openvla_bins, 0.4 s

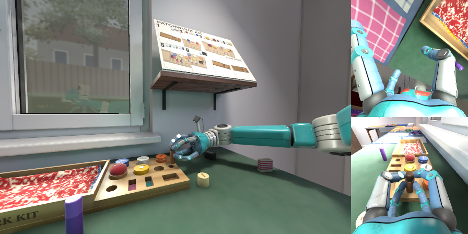R -3 114 398, -92 20 -34, -12 68 72, 21, tips 0 -17 122, 18 0 122, 0 18 123, -17 0 123. L -415 15 56, -1 100 4, -14 -4 99, 67, tips 0 40 124, 96 0 109, 0 -40 123, -96 0 109. Base. Head -36 2. Camera 985, 0 -100 -4

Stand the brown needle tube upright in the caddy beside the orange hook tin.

122 131 127 133 125 132 13 128 128 128 128 128 128 128 128 128 128 128 128 128 128 128 128 128 128 134 128 128 128 128 128 128 128 128 128 128 128 128 128 128 128 128 128
